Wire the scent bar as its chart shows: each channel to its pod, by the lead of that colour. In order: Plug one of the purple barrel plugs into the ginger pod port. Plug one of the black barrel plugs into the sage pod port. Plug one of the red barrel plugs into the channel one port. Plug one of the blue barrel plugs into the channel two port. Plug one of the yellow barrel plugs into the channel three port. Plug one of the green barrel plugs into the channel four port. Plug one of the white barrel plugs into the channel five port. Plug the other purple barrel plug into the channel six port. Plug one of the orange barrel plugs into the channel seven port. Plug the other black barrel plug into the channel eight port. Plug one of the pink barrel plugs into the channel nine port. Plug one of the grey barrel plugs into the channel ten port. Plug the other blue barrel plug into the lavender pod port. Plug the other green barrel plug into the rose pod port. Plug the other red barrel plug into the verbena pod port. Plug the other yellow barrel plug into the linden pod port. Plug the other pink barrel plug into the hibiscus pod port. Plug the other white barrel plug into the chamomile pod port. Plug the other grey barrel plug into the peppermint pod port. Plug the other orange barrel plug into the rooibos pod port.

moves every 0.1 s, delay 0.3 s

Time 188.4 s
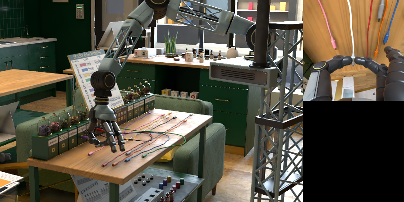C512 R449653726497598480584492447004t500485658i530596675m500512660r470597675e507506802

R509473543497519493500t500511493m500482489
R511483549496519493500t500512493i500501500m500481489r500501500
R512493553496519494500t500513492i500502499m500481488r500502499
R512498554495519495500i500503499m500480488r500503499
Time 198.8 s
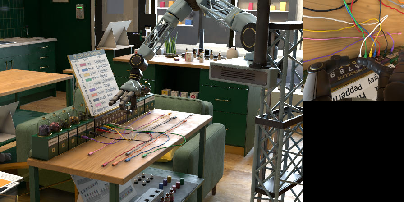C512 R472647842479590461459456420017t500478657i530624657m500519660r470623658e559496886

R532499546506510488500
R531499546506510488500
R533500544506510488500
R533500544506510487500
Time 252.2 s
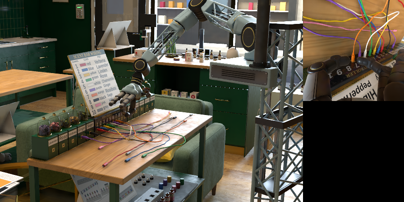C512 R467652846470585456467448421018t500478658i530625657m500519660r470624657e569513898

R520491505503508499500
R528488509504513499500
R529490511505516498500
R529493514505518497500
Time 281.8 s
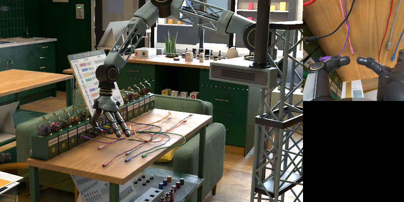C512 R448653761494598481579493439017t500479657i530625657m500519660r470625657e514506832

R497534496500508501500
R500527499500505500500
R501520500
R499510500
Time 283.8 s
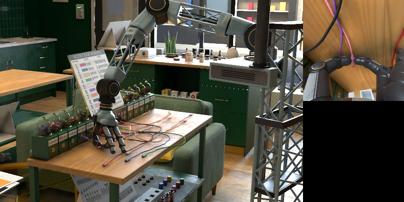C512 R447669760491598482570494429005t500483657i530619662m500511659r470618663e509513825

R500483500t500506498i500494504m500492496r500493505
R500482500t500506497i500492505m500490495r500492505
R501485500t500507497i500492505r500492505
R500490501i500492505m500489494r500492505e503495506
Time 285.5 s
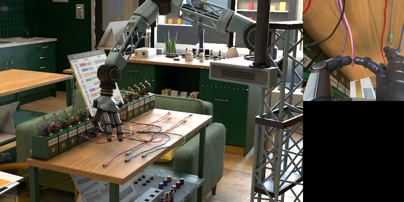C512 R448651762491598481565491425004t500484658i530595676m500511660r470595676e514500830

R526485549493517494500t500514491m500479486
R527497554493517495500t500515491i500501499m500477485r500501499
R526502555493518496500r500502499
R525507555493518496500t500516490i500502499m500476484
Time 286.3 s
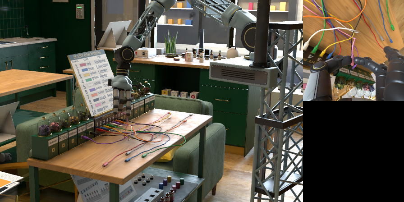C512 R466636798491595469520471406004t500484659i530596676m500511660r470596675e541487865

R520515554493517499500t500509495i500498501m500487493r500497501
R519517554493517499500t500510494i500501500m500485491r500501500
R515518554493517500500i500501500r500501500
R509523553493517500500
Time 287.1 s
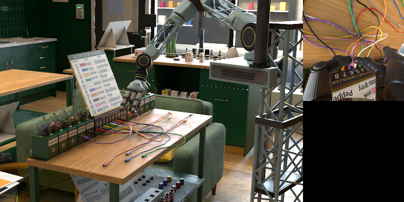C512 R478649841477588458475453416004t500484659i530594677m500511660r470593677e570506897

R491516517499503500500t500515490m500478485
R495509509500501500500t500514491i500499500m500478486r500499500
Rt500511493i500496502m500484490r500497502
Rt500509495i500497501m500487493
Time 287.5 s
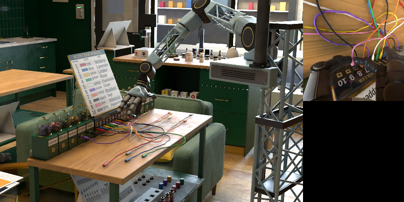C512 R475659853471585456465448422004t500484659i530594676m500511660r470594676e575519903

Ri500500501r500499500
Ri500502499r500501499
hold
Ri500515492m500487492r500513494
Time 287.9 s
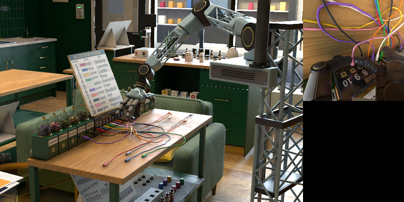C512 R474660855471585456465448422004t500484659i530591677m500511661r470592678e574519903

Rr500515492
Ri500515491r500515491
Ri500515490r500515491
Ri500514490r500514490
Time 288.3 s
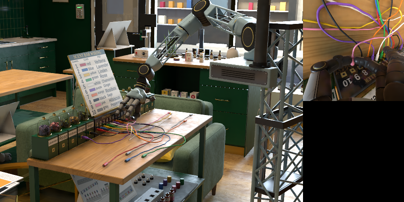C512 R474660855471585456465448422004t500484659i530601673m500511661r470599674e574519903

Ri500511492r500512491
Ri500508493r500510491
Ri500506495r500506495
hold
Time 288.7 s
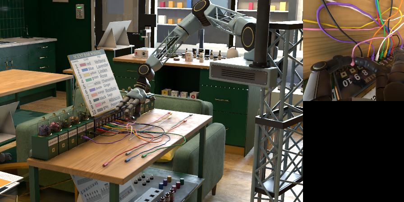C512 R474660855471585456465448422004t500484659i530617663m500511661r470616664e574519903

hold
R495499502500500499500
R490498504500499498500
R490498504
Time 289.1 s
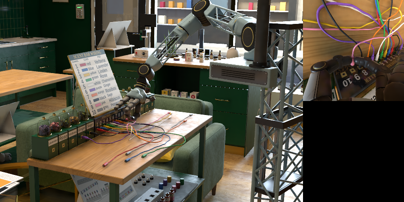C512 R474660855471585456465448422004t500484659i530626656m500511661r470625656e574519903

R494499502
R497499502
R497500501
R497500501
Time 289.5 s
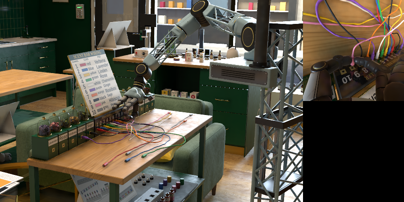C512 R471660856473586456465449422004t500484659i530626655m500511661r470625656e572520902

R497500501
hold
R498500501
hold
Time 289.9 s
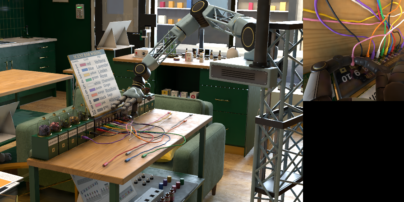C512 R470660856473586456465449422004t500484659i530626655m500511661r470625656e571520902

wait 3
Rt500503498i500498502m500497498r500499501
Rt500507496i500494505m500491495r500496504
Rt500511494i500493506m500485491r500493506
Rt500515491i500493506m500478486r500493506
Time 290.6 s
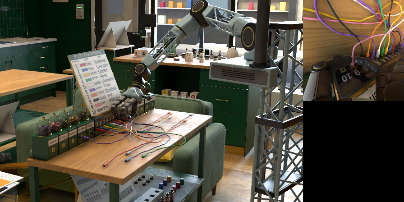C512 R470660857473586456465449422004t500484659i530626655m500511661r470625656e571521902

Rt500516490i500492506m500476484r500492506
Rt500518488i500492506m500474481r500492506
R498500501500499500500i500492506r500492506
Ri500492505
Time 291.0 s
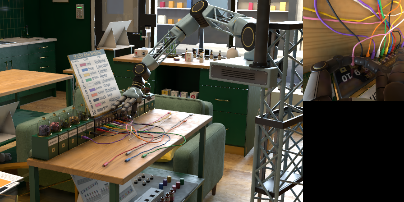C512 R469660857473586456465449422004t500484659i530620661m500511661r470619661e571521902

R497500502i500492505r500492506
R495500502501499500500i500492505
R493500503501498500500i500492505
R492500504
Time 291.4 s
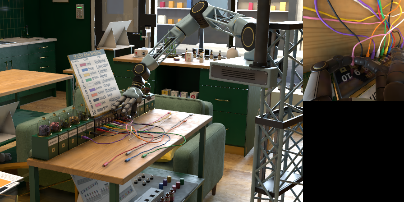C512 R469660857473585455465448422004t500484659i530610668m500511661r470617663e572521902

R491500504501499500500
R490500505
R489500505
R489500505
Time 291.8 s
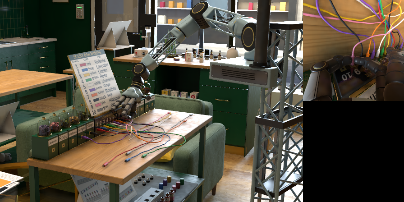C512 R469660857474585454467448421003t500484659i530600675m500511661r470617664e571523902

hold
hold
R493499502
R496499501
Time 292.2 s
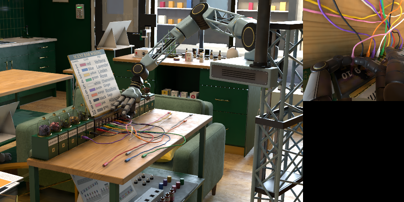C512 R468660858474585454470448420003t500484659i530599675m500511661r470616664e571524902

R499499500
R500500499
R498500500
R496500501
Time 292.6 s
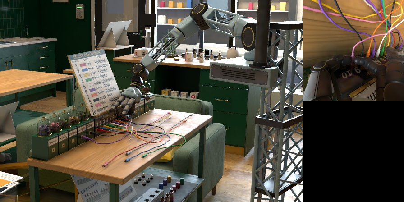C512 R467660858473585454470448420003t500484659i530599675m500511661r470616664e572524902

R495500502
R493500502
R494500502
R495500502
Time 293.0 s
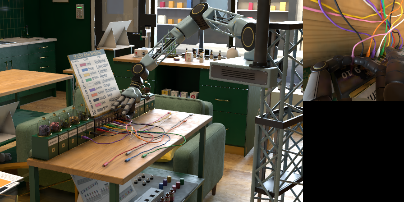C512 R468660858473585454470448420003t500484659i530599675m500511661r470616664e572524902

hold
hold
R496500501t500510494m500486492r500496503
R497500501t500500499m500499500r500499500
Rt500499500m500501500r500499500
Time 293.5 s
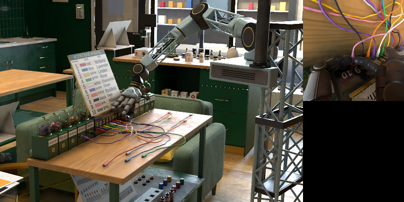C512 R467660858473585454470448420003t500484659i530599675m500511661r470616664e572524902

Rt500499500r500500501
R497500501t500499500m500501500r500498502
R497499501t500498500m500502500
R499496502t500495500i500502499m500505500r500500501
R502492504t500494499i500513492m500507499r500505496
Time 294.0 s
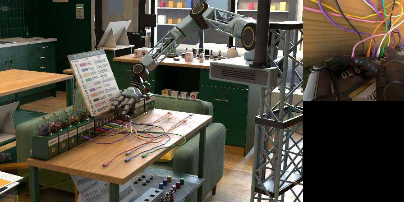C512 R467660858474585455470448420005t500483659i530599675m500511661r470616663e571524902

R506487506t500496499i500515491r500504497
R510484507t500499499i500515490r500506495e513488504
R514484505i500511491r500506495e516488505
R514486504i500509492r500505495e515489504
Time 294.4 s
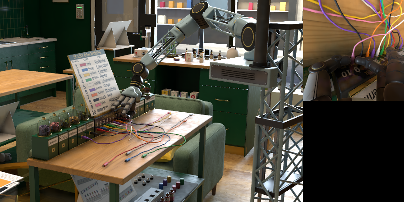C512 R468658858474585455469449420015t500479659i530606671m500517660r470618663e572520902

R508490502i500510492e507491501
Rr500503497
Ri500505496r500503497
Ri500502498r500503497
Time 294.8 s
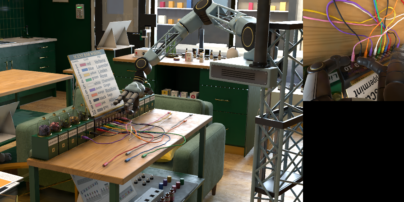C512 R473652860474586456468449420017t500478658i530616664m500519660r470622659e577517904

R501500500r500503497
R503498495500498500500i500501499r500503497
R507494486501496500500i500503497r500503497
R510491474502492500500
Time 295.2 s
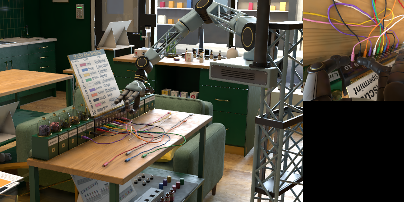C512 R473651861474586455467449421017t500478658i530623658m500519660r470620662e578516904

R511489462504488500500r500503497
R509490455505484500500r500503497
R506492451506482500500
R505495450507481500500
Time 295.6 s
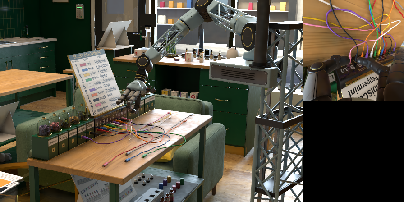C512 R476649856476586455472450418017t500478658i530623659m500519660r470618663e577512903

R503496450507481500500
R502498450506481500500r500506495
R500499450506481501500
R500499450506481502500
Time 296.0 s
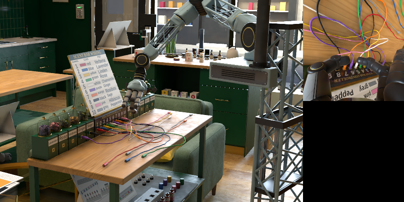C512 R479646834487590459496458409017t500478658i530622659m500519660r470615665e563501891

R500498449506481503500r500505496
R500499449505481503500r500505496
R500499449505481503500r500505496
R500499449505481503500r500504496
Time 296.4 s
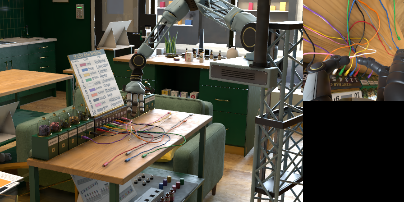C512 R480646814495593464521466408017t500478658i530622659m500519660r470618663e549496878

R500499449505481504500
R501500449505481505500
R501500450504481505500
R501500449504481505500
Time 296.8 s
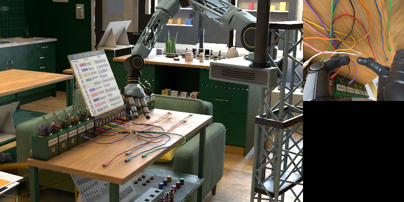C512 R480646794500595470546474415017t500478658i530622659m500519660r470623658e536492863

R500501450503482505500
R501503449503482505500
R501505450503481506500e479502458
R501508452502482506500e481503459
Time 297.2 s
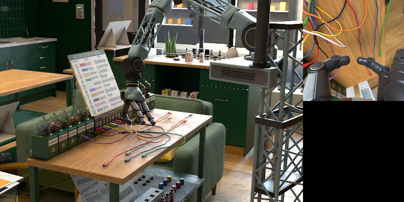C512 R480646774500597476569482430017t500478658i530622659m500519660r470624657e526489845

R501510457501486505500e483505461
R502511465501490503500e485506466
R502511473501494502500e488506473
R502509484
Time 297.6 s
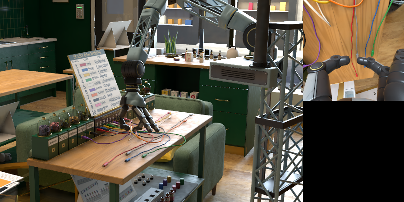C512 R481649754499598479585490449017t500478658i530622659m500519660r470624657e518491829

R501505493
hold
hold
hold
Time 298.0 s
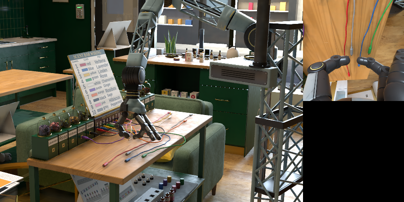C512 R481653745498598480589493455017t500478658i530622659m500519660r470624657e515493821

hold
R498512498500498501500i500502498
R496525496t500504498i500501499m500494497r500498502
R495535494499498501500t500502500i500503497m500499500r500501500
R496534496500498500500t500503499i500503497m500496499r500500501
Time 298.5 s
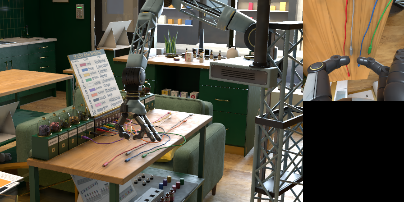C512 R481653744498598480589493455017t500478658i530622659m500519660r470624657e515493821

R498528498t500507497i500499500m500489495r500495504
R500520500t500499500i500503497m500500501r500499500
R500510500t500499501i500503497r500502498
Ri500503497m500505504
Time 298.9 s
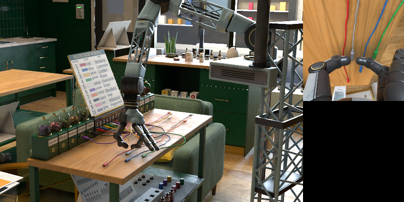C512 R480666743498598480591493458011t500481657i530621660m500515659r470624658e509504816

Rt500499503i500503497
Rt500498503i500503497m500502501
Ri500505495
Ri500506495
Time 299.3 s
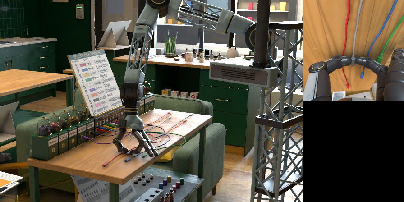C512 R479669743498598480591494458009t500483656i530617663m500515660r470624657e509505815

Rt500502501i500508493m500497500
R501503500499500500500t500504501m500495500
R501503500
Rt500501500i500503497m500496498r500499501
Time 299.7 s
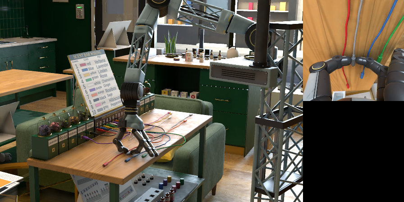C512 R479669743497598480591494458010t500483657i530620661m500516660r470625657e509505814

Rt500507496i500499500m500486492r500495505
Rt500513493i500496503m500478486r500493506
Rt500514492i500494505m500476484r500493506
Rt500514492i500494505r500492506
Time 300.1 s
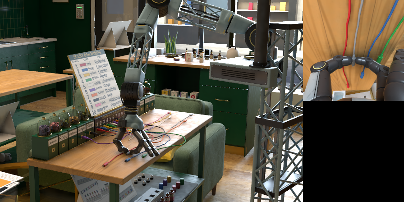C512 R479669743497598479591494458005t500485656i530620661m500513660r470624658e509505815

Rt500515492i500493505r500492506
Ri500493505m500476485r500492506
Ri500492506r500492505
Rm500476484r500492505
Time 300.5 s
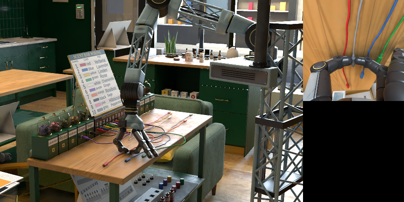C512 R479669742498598479591493458004t500485656i530616664m500512659r470614666e509505815

R501501500
R501498500t500515491m500475483r500494503
R500494501
R499490501i500494504r500496502
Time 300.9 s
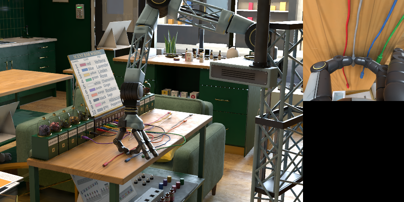C512 R480669742498598479590493458003t500485657i530615665m500512660r470605672e509506816

R500486501r500495502
R500483500t500513493i500497502m500479487r500495502
R500482500t500509495i500495503m500484491r500493503
R501483500t500507497m500488494r500494502
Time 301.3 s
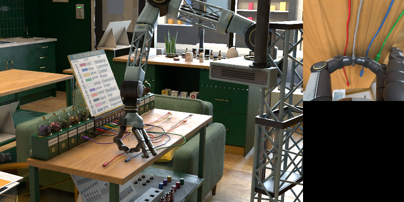C512 R480667743498598479590493458003t500486657i530608670m500512660r470600674e510504817

R501487500i500498501r500497501
Ri500499500m500488493r500501500
hold
Ri500498501
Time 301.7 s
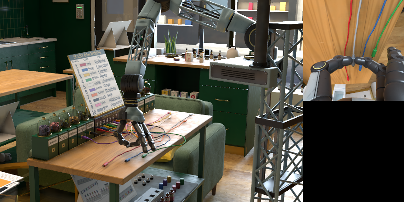C512 R480659743497598479591494458004t500485657i530604673m500512660r470592677e512498818

Ri500496502
hold
R500498501
R499489503500502499500i500497501
R498477506500504499500
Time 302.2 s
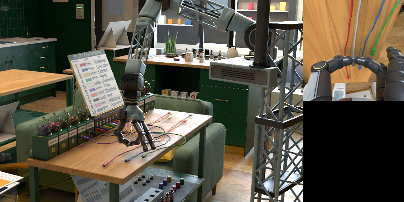C512 R480659743497598479591493458004t500486658i530600674m500512660r470594677e512498818

R497465511499509498500
R496459517498513496500i500497501e519479531
R494459528498516495500t500508495m500486492e523481540
R492463538497518494500t500510494m500484490
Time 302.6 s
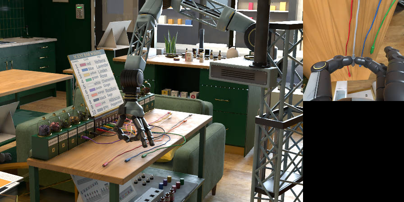C512 R479651745497598479588492453004t500486658i530597675m500512660r470594677e515492822

R491472546497519494500t500511494m500482489
R491482552496519494500t500513492m500479487
R491491555496519495500t500514491m500477485
R493496557496519496500t500515490m500475483
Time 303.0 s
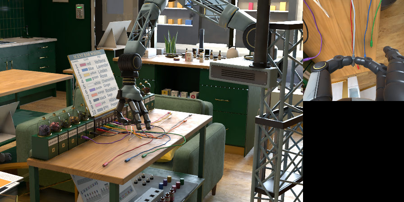C512 R476636758499597476573485433003t500486658i530595676m500512660r470594677e525485839

R496500557496519496500
R499503557495519496500
R502505557495519496500
R505507557495519497500
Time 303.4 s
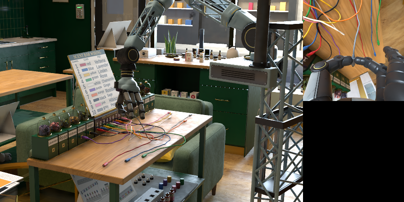C512 R473634780498596471552477418003t500486657i530595676m500512660r470594677e535485856

R508509556495519498500
R511511555494519498500
R513512555494519498500
R513513554494519498500
